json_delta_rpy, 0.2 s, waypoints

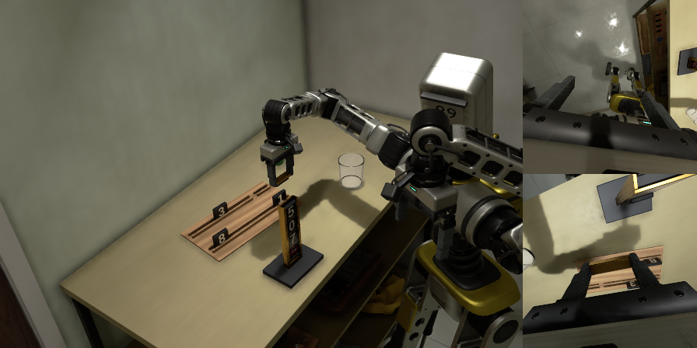R 344 -368 241, 2 1 -100, 91 41 2, 63. L 327 236 480, 0 0 -100, 0 -100 0, 110. Base. Camera 833 849 1158, -27 -78 -57, -92 39 -9

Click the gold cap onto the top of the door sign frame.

{"right": {"position": {"x": 10.9, "y": 52.0, "z": 20.8}, "rotation": {"roll": 0.2, "pitch": 0.4, "yaw": 0.9}, "grip": 0.48}, "left": {"position": {"x": 0.0, "y": 0.3, "z": -0.1}, "rotation": {"roll": -0.1, "pitch": 0.0, "yaw": 0.0}}}
